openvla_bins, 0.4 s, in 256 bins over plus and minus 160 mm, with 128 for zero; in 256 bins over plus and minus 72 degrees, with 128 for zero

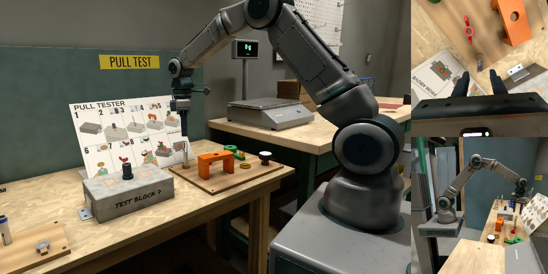R -77 -21 921, 3 96 27, 11 26 -96, 41. Base. Camera 355, -2 -97 -25

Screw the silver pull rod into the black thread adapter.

128 138 130 128 127 128 94 128 128 128
